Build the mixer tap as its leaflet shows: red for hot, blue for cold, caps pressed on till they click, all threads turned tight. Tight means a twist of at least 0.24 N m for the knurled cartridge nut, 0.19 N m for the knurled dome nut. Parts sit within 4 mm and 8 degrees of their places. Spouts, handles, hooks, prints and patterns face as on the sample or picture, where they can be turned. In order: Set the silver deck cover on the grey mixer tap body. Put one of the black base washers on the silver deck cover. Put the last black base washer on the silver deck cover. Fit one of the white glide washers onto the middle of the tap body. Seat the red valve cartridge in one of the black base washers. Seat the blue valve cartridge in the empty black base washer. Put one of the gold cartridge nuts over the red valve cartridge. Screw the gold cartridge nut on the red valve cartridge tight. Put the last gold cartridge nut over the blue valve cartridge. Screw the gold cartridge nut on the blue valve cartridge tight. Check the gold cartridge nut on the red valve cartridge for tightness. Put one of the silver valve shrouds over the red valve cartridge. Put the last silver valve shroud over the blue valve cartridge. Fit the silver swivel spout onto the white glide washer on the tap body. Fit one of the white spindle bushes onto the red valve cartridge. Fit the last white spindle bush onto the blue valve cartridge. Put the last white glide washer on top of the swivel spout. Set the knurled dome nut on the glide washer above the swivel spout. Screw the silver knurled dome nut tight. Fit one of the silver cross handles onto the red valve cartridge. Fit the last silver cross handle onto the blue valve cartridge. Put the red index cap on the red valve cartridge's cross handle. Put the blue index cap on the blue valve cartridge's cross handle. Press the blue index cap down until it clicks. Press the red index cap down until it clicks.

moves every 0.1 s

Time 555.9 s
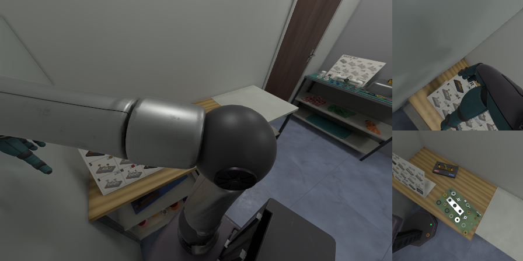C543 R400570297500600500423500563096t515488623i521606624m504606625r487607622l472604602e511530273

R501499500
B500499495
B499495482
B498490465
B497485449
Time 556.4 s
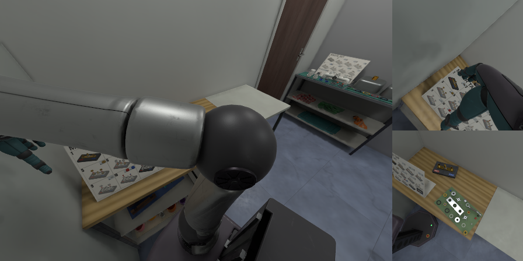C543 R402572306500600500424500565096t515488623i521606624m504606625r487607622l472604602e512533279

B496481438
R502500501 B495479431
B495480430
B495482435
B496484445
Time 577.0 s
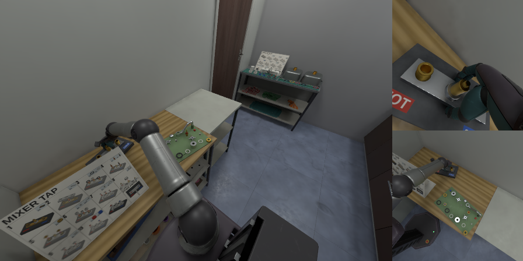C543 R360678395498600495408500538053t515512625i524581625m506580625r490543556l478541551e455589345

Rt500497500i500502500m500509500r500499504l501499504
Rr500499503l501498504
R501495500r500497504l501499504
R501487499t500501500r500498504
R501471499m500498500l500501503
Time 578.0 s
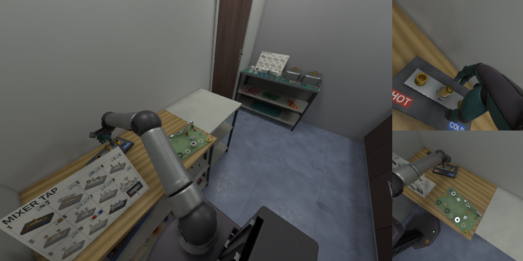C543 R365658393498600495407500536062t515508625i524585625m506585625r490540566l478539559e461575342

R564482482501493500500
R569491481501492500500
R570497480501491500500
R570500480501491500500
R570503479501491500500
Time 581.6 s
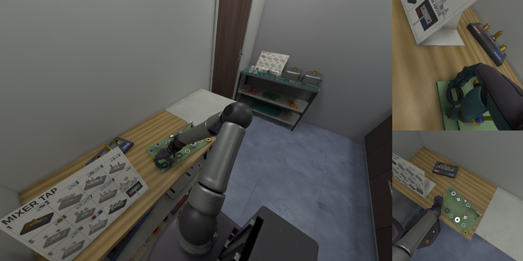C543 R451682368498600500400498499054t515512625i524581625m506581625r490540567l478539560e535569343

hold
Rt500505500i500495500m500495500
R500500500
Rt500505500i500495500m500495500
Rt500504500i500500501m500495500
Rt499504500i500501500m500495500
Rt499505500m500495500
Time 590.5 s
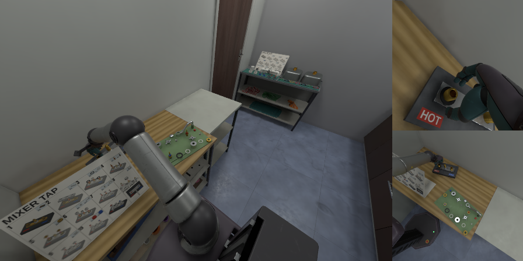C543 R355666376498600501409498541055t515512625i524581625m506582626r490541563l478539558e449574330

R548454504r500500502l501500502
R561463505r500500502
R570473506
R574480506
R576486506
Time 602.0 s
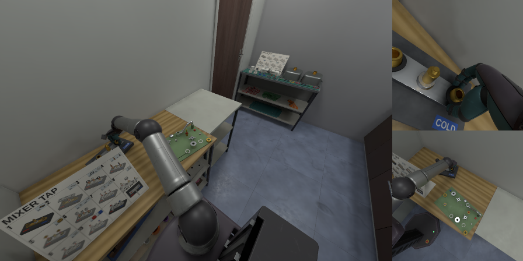C543 R366674409499600501409498540038t516518624i524571625m506571625r490542556l478541551e456591347

hold
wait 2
R501499499t500506499i500497499m500497499
Rt500499500i500499500m500499500
Rt500498500i500502500m500502500
Rt500496500i500505500m500504500
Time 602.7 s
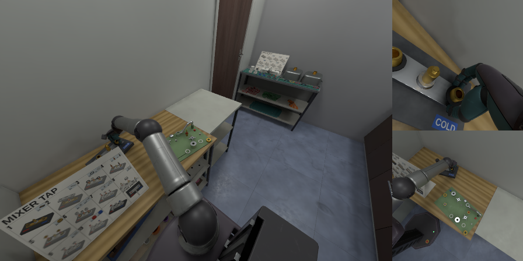C543 R366674409499600501409498540041t515516624i524572625m506572625r490542556l478541551e457591347

Rt500494500i500510500m500509500r500499502l500499501
Rt500496500i500508500r501497503l501498505
Rt500499500r500499506l500499504
Rr500499504l500499503
R503491499l501499504
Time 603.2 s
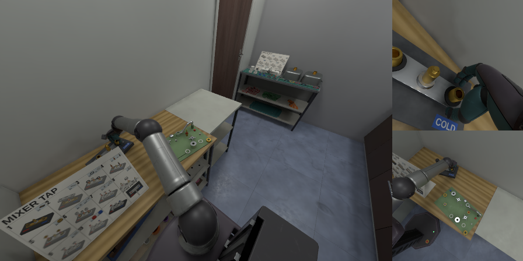C543 R366674409499600501409498540054t515512624i524581625m506581625r490540561l478540555e457591347

R505476499r500500502l501499504
R518468498r500500502
R538470495500501500500r500500502
R557479493r500500502l500500501
R568487492500502500500r500500502
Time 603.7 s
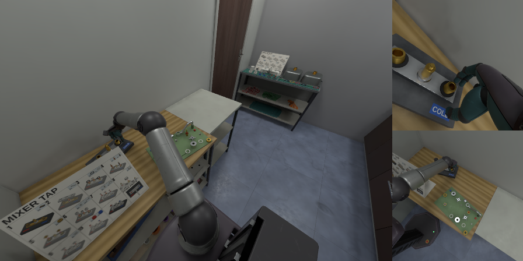C543 R375665408499600502409498541054t515512624i524581625m506581625r490540564l479539559e465579346

R572492492499502500500
R573495491499502500500
R573497492
R573498491500502500500
R573499491
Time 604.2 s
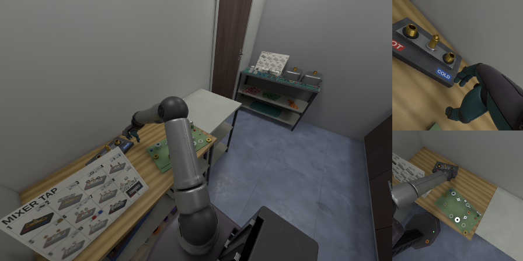C543 R403663405498600501410498543054t515512624i524581625m506581625r490540566l478539559e486565346

R573500491500502500500
R573500491
R573501491499502500500
R573502491
R573503491499502500500
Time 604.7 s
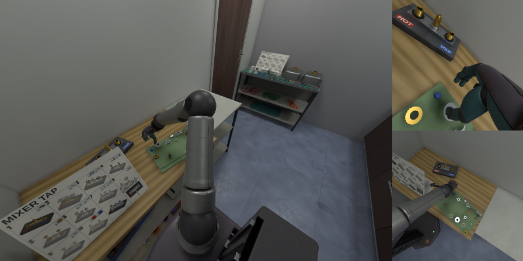C543 R431664402498600501411498546054t515512624i524581625m506581625r490540566l478539559e508559343

R573503492
R572504491500502500500
R572505491
R572506491500502500500
R572507492
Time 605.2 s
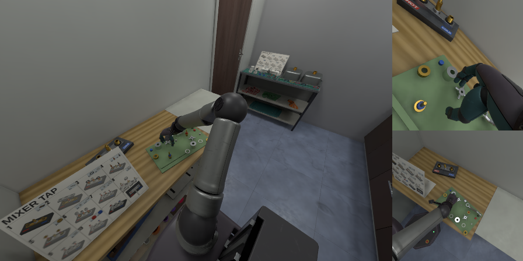C543 R456664398498600501412498547054t515512624i524581625m506581625r490540566l478539559e528557335

R572509492500502500500
R568513492
R561518492
R546518493499501500500
R527512496
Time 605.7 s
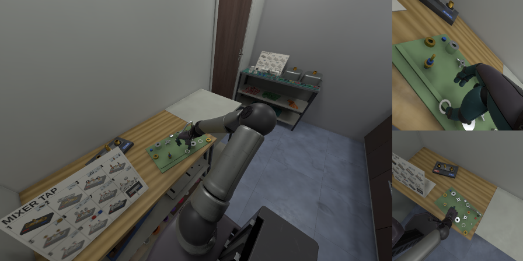C543 R482670395498600501413498549054t515512624i524581625m506581625r490540566l478539559e546562328

R512506498
hold
R501500499
hold
hold
R500502499t500502500i500499500m500499500
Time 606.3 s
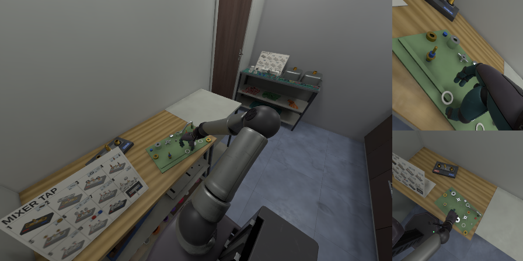C543 R485671395498600500413498549054t515512624i524581625m506581625r490540566l478539559e548563328

R499506500501500500500t500507500i499497500m500497500r500500499l501501499
R499509500t500502500i500499500m500499500r500500501l501500500
R499509500t500505500i500497500m500497500r500500499
R500509500t500501500i500497500m500497500r500500501
R500509500t500504500i500498500m500498500r500501500
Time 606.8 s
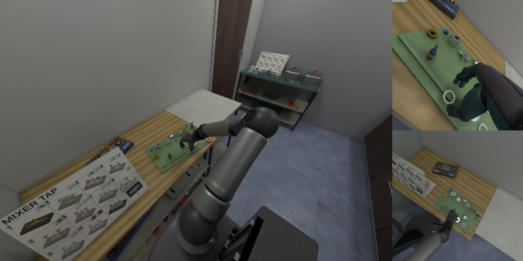C543 R485674395498600501413498549045t515518624i524578625m506578625r490540565l479539559e549565329

R500509500t500499500r500500501
R500509500t500504500i500498500m500498500r500500499
R500511499t500499500i500499500m500499500r500500501
R500514499r500500501
R500514499r500500501
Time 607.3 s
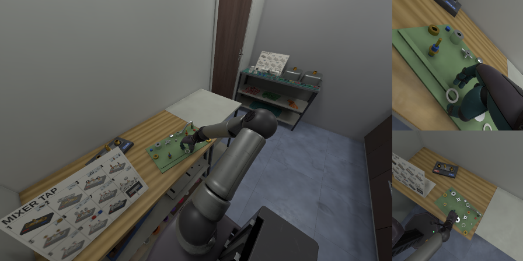C543 R485679395498600501413498549043t515518624i524576625m506576625r490540567l479539560e549568332

R500512499
hold
hold
R499501499
hold
hold
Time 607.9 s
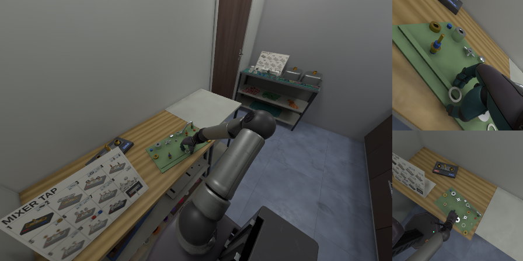C543 R485682395498600501413498549044t515517624i524576625m506576625r490540567l479539560e550570333

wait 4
R499500499
Rt499500500
hold
hold
hold
Rt500505500i500495500m500495500
hold
Ri500495500m500495500
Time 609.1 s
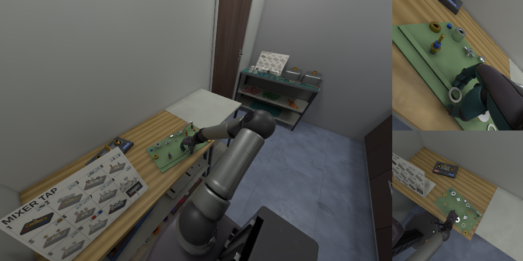C543 R485682395498600501413498549038t515519624i524572625m506571625r490540567l479539560e550570333

Rt500505500i500495500m500495500
Rt500505500i500495500m500495500
Rt500506500i500495500m500495500
Rt500506500i500495500m500495500
Rt500507500i500500499m500495500
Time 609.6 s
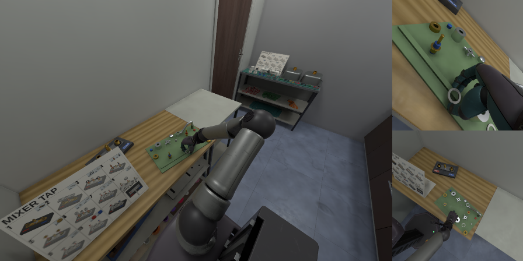C543 R485682396498600501413498550030t515521625i524567626m506564626r490540567l479539560e549570333

Rt500504499i500498499m500499499r500500499
Rt501509498i499496499m500498498r500500498l500500499
Rt501513497i499494499m500496498r500500497l500500497
Rt501514497i499493499m500494498r500500497
R500497499r500500497l501500497
R500492499t501512498r500500497
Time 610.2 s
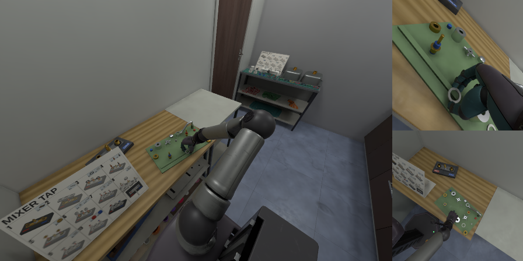C543 R484682395498600501413498549027t515523624i524566626m507565625r490540563l479539556e550570333

R500485499r500500497l501501498
R500479499r500500497l500501498
R499476499
R500477499t500508499i500496499m499495499r500501497l500500498
R500482499l500501498
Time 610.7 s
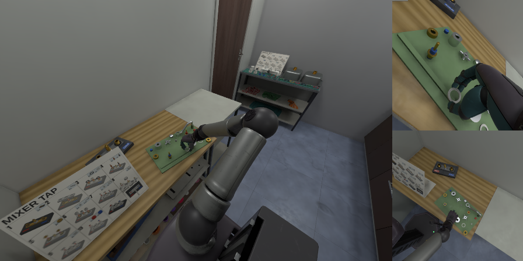C543 R484675395498600501413498549027t515523625i524565626m506565625r491540559l479540553e549565330

R500489499t500508498
Rt500509498m500496498r499501499
hold
hold
Rr500502499l500501500
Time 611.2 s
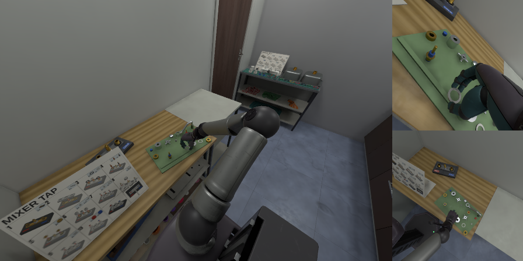C543 R485672395498600501413498549027t515523624i524565626m506565625r490541557l479541552e548564328

R500499499
hold
R499498499
R496492499
R490484499
R474475498
R457470498500499499500
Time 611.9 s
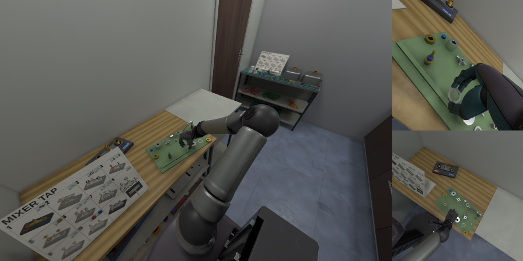C543 R483670395498600501413498550027t514523624i524565626m506565625r490543556l478542552e546561327

R442470497
R433474497500498500500
R430479497
R429482497500498500500
R428484497
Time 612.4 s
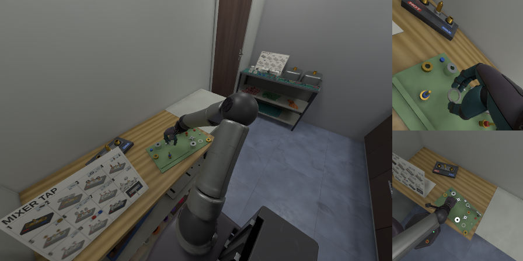C543 R457659395499600501412498548027t514523624i524565626m506565625r490543556l478542552e528553331

R427486496501498500500
R427488497
R427490496
R427491497500498500500
R427492496
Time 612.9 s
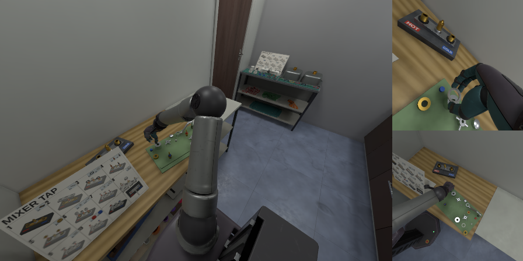C543 R432656395499600501411498546027t514523624i524565626m506565625r490543556l478542552e509552335

R427493496500498500500
R427494496
R427496497501498501500
R427497497
R427498497500498501500t502509499i499496499
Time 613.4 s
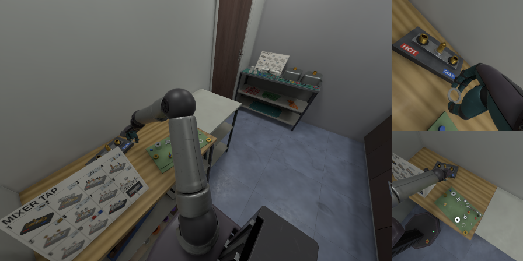C543 R406654394499600501410498544027t514523624i524565626m506565625r490543556l478542552e488555337

R427499497
R427501496500498500500
R427503496
R428507496501498500500
R431511497
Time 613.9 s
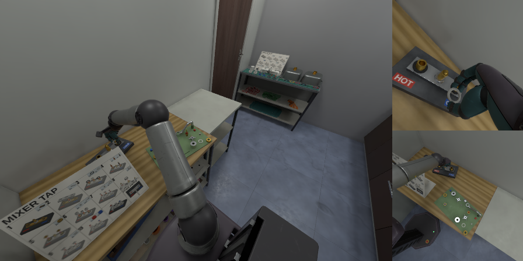C543 R374655393499600500409499542027t516523625i524565626m506565625r490543556l478542552e466566338

R445514497t500510498i499495499l500500499
R461515498t500511497m500495498
R480511499t500512497i499494498
Rt500508498i499495498m500496499
R498502500
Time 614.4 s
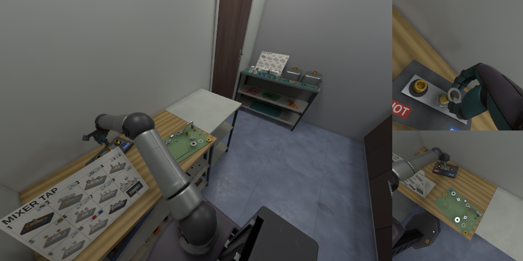C543 R359660393499600501409499541027t515523624i524565625m506565625r490543556l478542551e455576337

Ri499496499
hold
hold
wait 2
R502499500
R503498500
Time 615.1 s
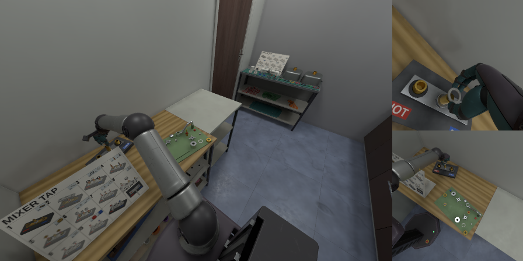C543 R359660393499600501409498541027t515523624i523565625m506565625r490543556l478542551e454577337

hold
hold
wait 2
R501503500499500500500
R501508500
R501511500
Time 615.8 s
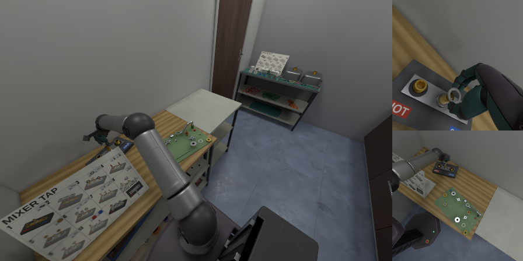C543 R359660393499600501409498541027t515523624i523565625m506565625r490543556l478542551e454577338

R501512499
R501508499
hold
hold
hold
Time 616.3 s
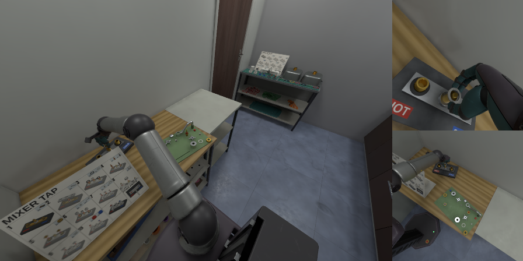C543 R359664393499600500409499541027t515523624i523565625m506565625r490543556l478542551e454578338

hold
R501501500
R501502500500500501500
R501505500
R501506499
R501505499
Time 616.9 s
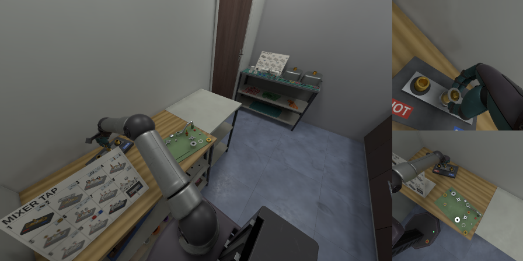C543 R359665393498600500409498541027t515523624i523565625m506565625r490543556l478542551e454579339

Rt499509498
hold
hold
hold
R501499500
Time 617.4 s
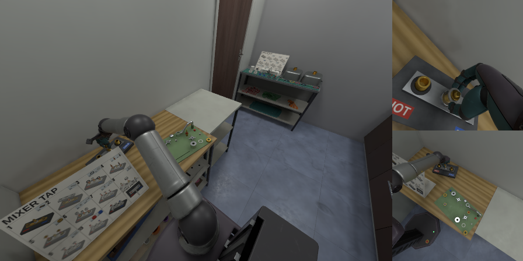C543 R359666393498600500409498541027t513523624i523565625m506565625r490543556l478542551e454579339

hold
R501501500
R501504500t502508499m500495498
R501506500
R501507500
R501507500
R501508499
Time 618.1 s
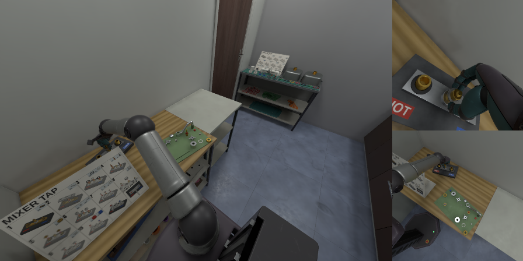C543 R359669393498600500409498541027t515522624i523565625m506564625r490543556l478542551e454581340

R501508499
R501507499
R501507500
R501507500
R501507500
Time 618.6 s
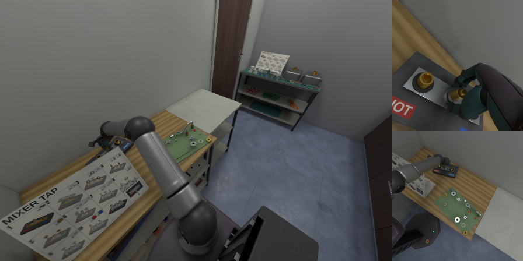C543 R359672393498600500409498541027t515522624i523565625m506564625r490543556l478542551e453582340

hold
hold
Rt500511498
Rt500512498m500495498
R501499500t500513498i500495499
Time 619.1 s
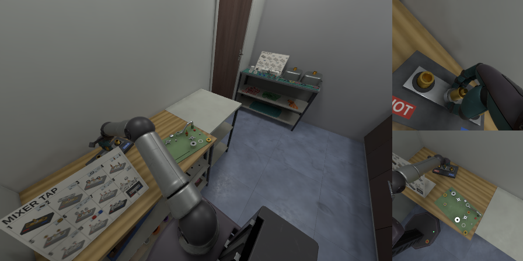C543 R359673393498600500409498541027t514522624i523565625m506564625r490543556l478542551e453583340

hold
hold
R501500499
hold
hold
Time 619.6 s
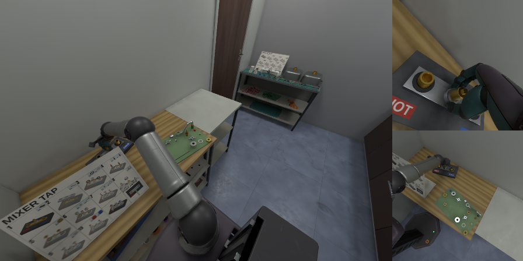C543 R359672393498600500409498541027t514523625i524565625m506564625r490543556l478542551e453583340

R501498499
R501496499
hold
hold
hold
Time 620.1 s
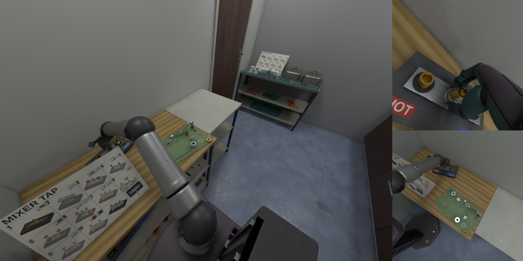C543 R359672393498600500409498541027t514523625i524565625m506565625r490543556l478542551e453582340

R501498500t502512498m500494498
hold
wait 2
R501499500
R501500501501499499500
R501503501
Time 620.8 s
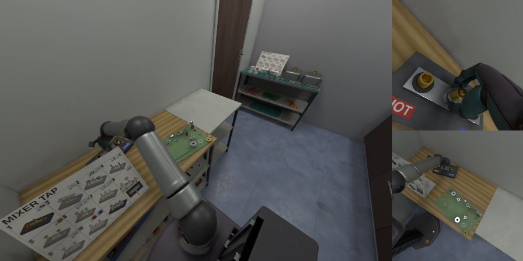C543 R359672393498600500409498541027t515523625i524565625m507565625r490543556l478542551e453582340

R501505500
R501505500500500500500t501509498i499497499m499496499
hold
Rt501510498i499496499
Rt501512498i499495499m500495498
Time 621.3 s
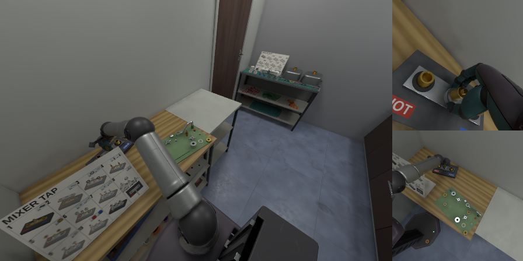C543 R359673393499600501409498540027t515522625i524565625m506564625r490543556l478542551e452583340

Rt501513497
hold
R501499500
hold
hold
